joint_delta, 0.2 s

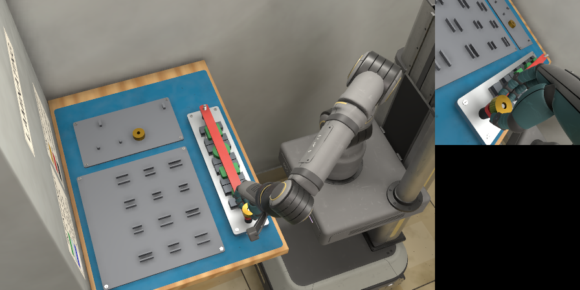R joints 82 -10 119 99 -25 91 115, 368 146 883, -1 0 -100, 24 -97 0, 23, tips 12 21 104, 20 56 105, 6 57 104. Torso joints 337. Base. Camera 614 655 1980, -18 -52 -83, -94 33 0

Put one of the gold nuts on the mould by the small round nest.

R569396488430612563559486t500502500i500500500m500500500 T501 B500500500
